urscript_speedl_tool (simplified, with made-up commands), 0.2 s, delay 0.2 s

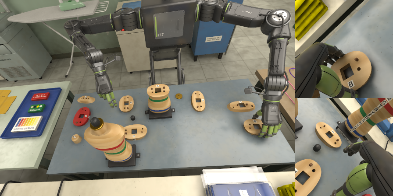R -259 600 496, -2 100 1, 27 1 -96, 96, tips 16 -13 123, 24 106 124, 6 107 125, -10 40 66, -21 39 60. L 466 719 339, -1 100 0, 10 0 100, 79, tips 16 -1 125, 21 -96 126, 4 -95 125, -13 -93 122, -28 -92 108. Base. Camera 738, -9 78 61, 99 11 0

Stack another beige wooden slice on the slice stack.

right: speedl(in_tool([0.000, 0.000, 0.000, 0.00, 0.00, 0.00]), a=5)
right: rq_move(0)
right: set_thumb([0.000, 0.000, 0.000])
right: set_index([0.000, 0.000, 0.000])
right: set_middle([0.000, 0.000, 0.000])
right: set_ring([0.000, 0.000, 0.000])
right: set_little([0.000, 0.000, 0.000])
left: speedl(in_tool([0.069, 0.026, -0.231, 0.00, 0.00, 0.08]), a=5)
left: rq_move(84)
left: set_thumb([0.000, 0.000, 0.000])
left: set_index([0.000, 0.000, 0.000])
left: set_middle([0.000, 0.000, 0.000])
left: set_ring([0.000, 0.000, 0.000])
left: set_little([0.000, 0.000, 0.000])
set_base([0.000, 0.000, 0.00])
